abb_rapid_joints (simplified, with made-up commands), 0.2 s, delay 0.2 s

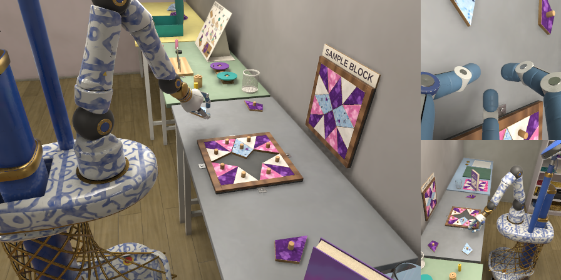R joints -36 13 -7 143 164 22 -110, 448 237 85, 58 42 -70, 79 -49 37, 27, tips 0 -21 147, 18 10 146, -19 11 147. Torso joints 500. Base. Camera 166 -861 685, 23 81 -55, 97 -26 2
MoveAbsJ [-35.7,12.7,-7.3,143.2,164.1,22.3,-110.2], v10, fine, tool0;
g_MoveTo 26.6;
Set_thumb [0.0,-21.2,146.9];
Set_index [18.5,10.3,146.2];
Set_middle [-18.7,10.5,146.9];
Set_torso [499.6];
Set_base [0.0,0.0,0.0];

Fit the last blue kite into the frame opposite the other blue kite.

MoveAbsJ [-77.2,18.9,-42.6,140.5,164.3,21.5,-94.0], v1000, fine, tool0;
g_MoveTo 26.4;
Set_thumb [0.0,-20.8,146.4];
Set_index [17.8,10.0,146.8];
Set_middle [-18.3,10.9,146.9];
